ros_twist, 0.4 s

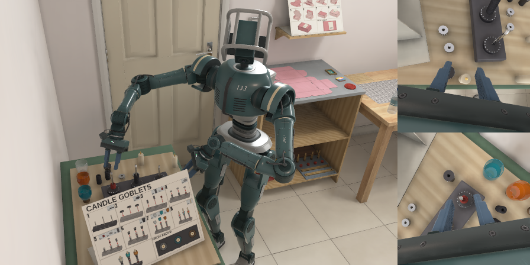R 653 -216 1026, 46 18 -87, 39 -92 1, 38. L 438 25 986, 46 -40 -79, -65 -76 1, 45. Base. Camera 1420 933 2115, -63 -54 -56, -67 75 3

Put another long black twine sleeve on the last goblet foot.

right_twist: {linear: {x: -0.075, y: -0.138, z: -0.073}, angular: {x: 0.00, y: 0.00, z: 0.00}}
right_gripper: {position: 0.038}
left_twist: {linear: {x: 0.000, y: 0.000, z: 0.000}, angular: {x: 0.00, y: 0.00, z: 0.00}}
left_gripper: {position: 0.045}
cmd_vel: {linear: {x: 0.000, y: 0.000}, angular: {z: 0.000}}
